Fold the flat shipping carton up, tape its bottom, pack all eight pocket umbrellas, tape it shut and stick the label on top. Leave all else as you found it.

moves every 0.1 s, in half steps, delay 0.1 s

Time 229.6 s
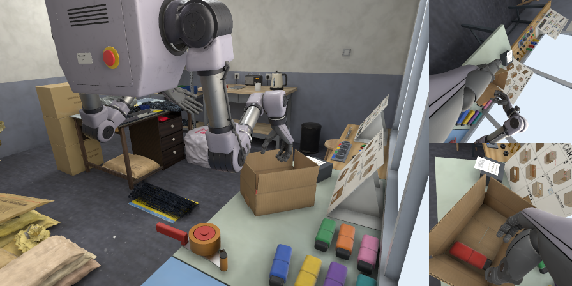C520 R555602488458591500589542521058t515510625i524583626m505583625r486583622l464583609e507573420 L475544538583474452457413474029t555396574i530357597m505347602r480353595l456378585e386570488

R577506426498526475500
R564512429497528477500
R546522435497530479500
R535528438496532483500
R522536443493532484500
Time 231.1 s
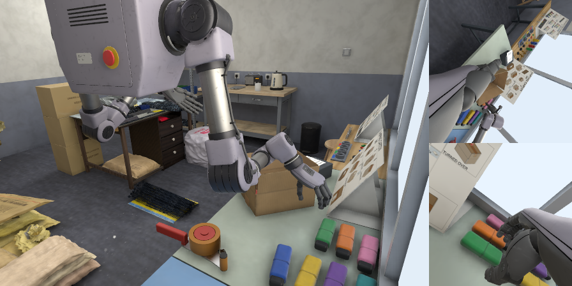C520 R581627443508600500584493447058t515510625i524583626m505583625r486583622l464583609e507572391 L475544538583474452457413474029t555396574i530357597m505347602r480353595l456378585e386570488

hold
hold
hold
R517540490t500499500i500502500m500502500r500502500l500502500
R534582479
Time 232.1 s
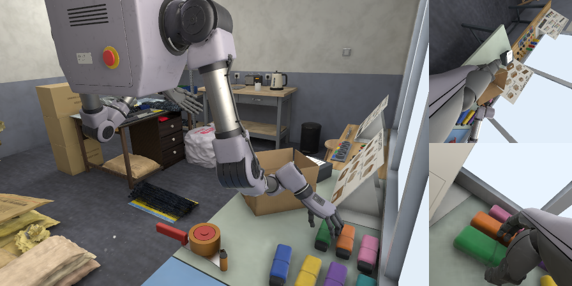C520 R590652437512599500582490444061t515509625i524585626m505585625r486585622l464585609e512572396 L475544538583473452457413474029t555396574i530357597m505347602r480353595l456378585e386570488

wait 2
Rt500501500i500499500r500498500l500499500
R500504498t500504500i500495500r500495500l501495500
Rt500508500i499492500r501492500l502492500
Rt500511500i499490500r500501500l502490500
Rt500510500i500502500l502490500
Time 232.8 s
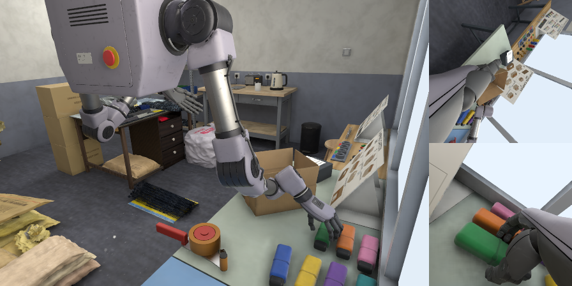C520 R590654437513599500582489444055t515512625i524582626m505584625r486582622l465580610e512572398 L475544538583473452457413474029t555396574i530357597m505347602r480353595l456378585e386570488

Rt500499499i500500499m500499500r500499500l500499500
Rt500502499i500497499m500498500r500499500
Rt501507498i499493499m500497500
Rt501511499i499491500m500496500r500498500l500500499
Rt501511499m500496500l500498500
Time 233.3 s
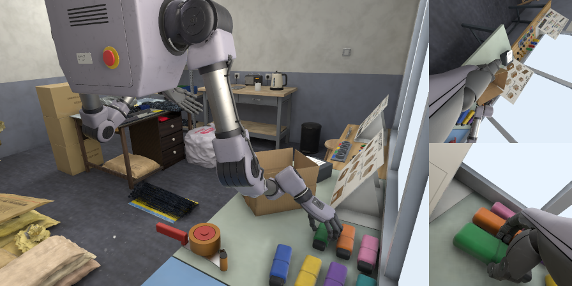C520 R590654437513599500582489444047t515518624i523578625m505581625r486582622l466576610e512572398 L475544538583473452457413474029t555396574i530357597m505347602r480353595l456378585e386570488

Rt501511499i499491500m500496500
R500502500t501511498i499490499r500498500l500498500
Rt501512498l500498500
Rr500498500
R498500500
R498484500
R500464500
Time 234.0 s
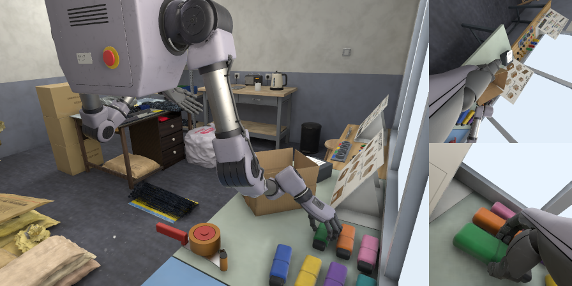C520 R590654437512599500582490444044t515519624i523577626m505579625r486579622l467572609e512572398 L475544538583473452457413474029t555396574i530357597m505347602r480353595l456378585e386570488

R502442500
R501428502498500500500
R495424511489498504500
R490420524480494508500
R486406540474494506500
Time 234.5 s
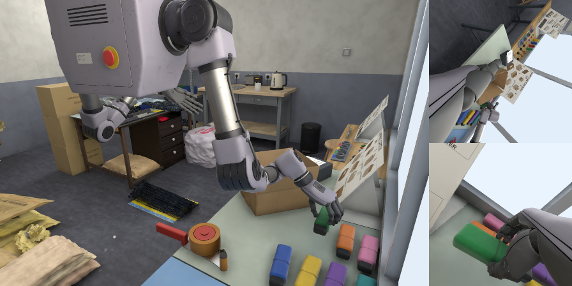C520 R589637438511599495583488445044t515519624i523577626m505579625r486579622l467572609e512571392 L475544538583473452457413474029t555396574i530357597m505347602r480353595l456378585e386570488

R487390546475494502500
R490386551480494497500
R492392552485494492500
R491402557492494490500
R488416561498494491500
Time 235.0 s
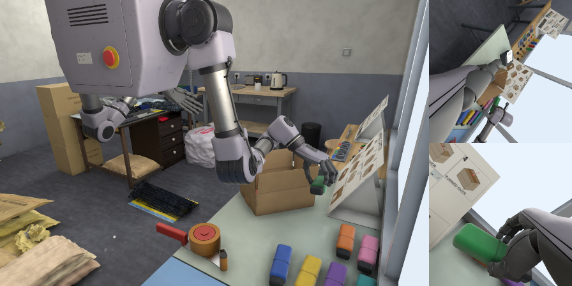C520 R586609450513597479585478453044t515519624i523577626m505579625r486579622l467572609e512573403 L475544538583473452457413474029t555396574i530357597m505347602r480353595l456378585e386570488

R484434568502490499500
R479452573507484506500
R469472579510476517500
R460490581512470526500
R450504583515464534500
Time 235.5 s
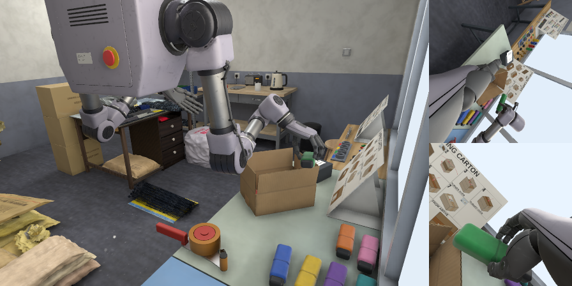C520 R580595469511598486593485465044t515519624i523577626m505579625r486579622l467572609e507573419 L475544538583473452457413474029t555396574i530357597m505347602r480353595l456378585e386570488

R441510585518458539500
R433512583517454541500
R430510578518452539500
R431506566516454535500
R440502554515462530500
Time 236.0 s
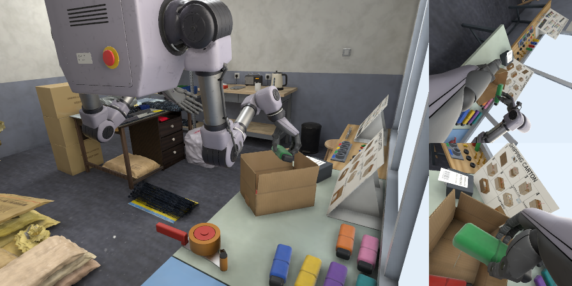C520 R562598492479598498598521506044t515519624i523577626m505579625r486579622l467572609e501572429 L475544538583473452457413474029t555396574i530357597m505347602r480353595l456378585e386570488

R466500531510478519500
R487498511
hold
hold
hold
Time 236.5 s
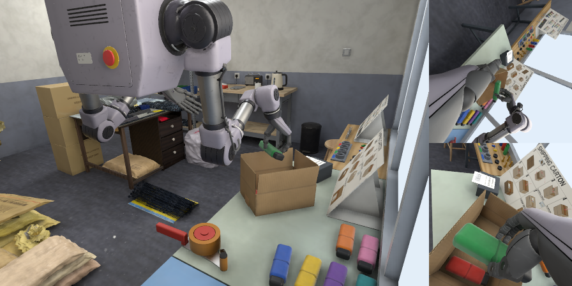C520 R555598497468595500593531521044t515519624i523577626m505579625r486579622l467572609e500572431 L475544538583474452457413474029t555396574i530357597m505347602r480353595l456378585e386570488

hold
R496546499502500500500
R490590498504500501500
R487612495
R490608498504500501500
R496608499
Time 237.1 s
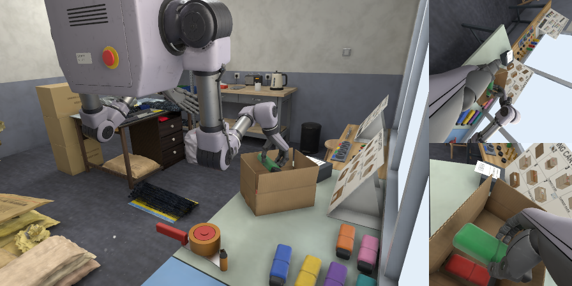C520 R553616497468595501593531521044t515519624i523577626m505579625r486579622l467572609e498573426 L474544538583474452457413474029t555396574i530357597m505347602r480353595l456378585e386570488

R499610498
R500610498500502498500
R500602500
R500582500
R502554499
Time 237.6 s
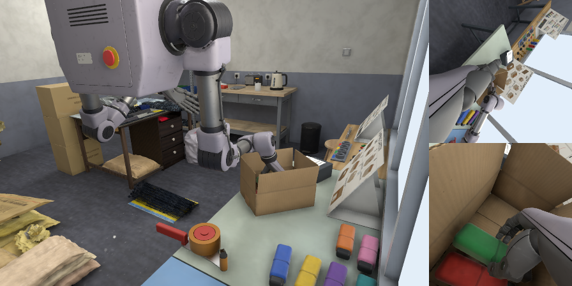C520 R552644497467595502593531521044t515519624i523577626m505579625r486579622l467572609e498573425 L475544538583474452457413474029t555396574i530357597m505347602r480353595l456378585e386570488

R502528499
hold
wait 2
R500500500t500506499i500495499m500499500r500499500
Rt499500500i500499500m500499500r500499500
Rt500499500i500501500m500501500r500501500l500501500
